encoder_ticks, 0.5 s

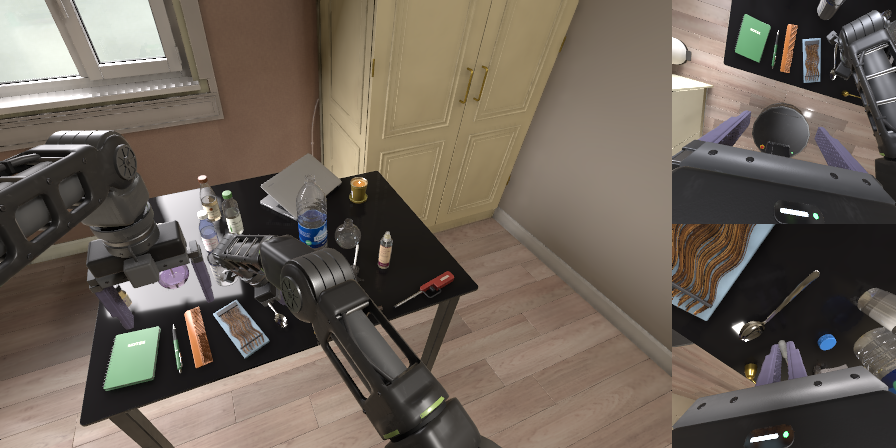R joints -15 76 -7 53 -40 72 -42, 630 -158 40, -5 -45 -89, 97 -25 7, 12. L joints -60 19 -39 93 -7 80 23, 457 75 375, 0 0 -100, 0 -100 0, 110. Torso joints 567. Camera 50 -34 834, 69 -31 -66, -41 -91 0
1882,2912,1970,2646,1591,2869,1571,12,1369,2263,1605,3107,1968,2953,2313,110,567

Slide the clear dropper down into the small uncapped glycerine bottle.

1938,2685,2007,2824,1680,2687,1719,10,1370,2263,1605,3107,1968,2953,2313,110,567
